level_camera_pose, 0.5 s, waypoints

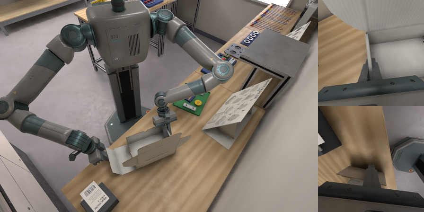R -218 933 347, 39 92 3, -37 13 92, 0. L 97 934 473, 21 86 -47, -91 0 -41, 9. Base. Camera 954, 3 79 61, 100 -4 0
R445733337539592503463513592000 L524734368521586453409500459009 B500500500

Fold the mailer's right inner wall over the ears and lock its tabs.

R453723340540592502431529566000 L524736368521587455409500459004 B501500500
